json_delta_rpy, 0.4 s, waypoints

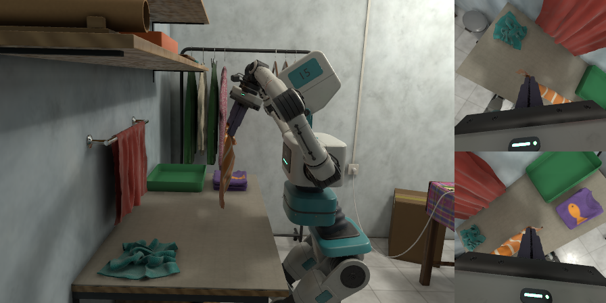R 379 -278 1139, 38 0 -93, -62 -74 -25, 2. L 380 82 1140, 38 0 -92, 61 -75 26, 2. Base. Camera 397 1457 1349, 0 -98 -20, -100 0 3

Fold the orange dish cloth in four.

{"right": {"position": {"x": 21.4, "y": -0.3, "z": -26.1}, "rotation": {"roll": 0.0, "pitch": -0.9, "yaw": 0.3}, "grip": 0.04}, "left": {"position": {"x": 21.3, "y": 1.2, "z": -26.1}, "rotation": {"roll": 0.2, "pitch": -1.0, "yaw": 0.1}, "grip": 0.00}}
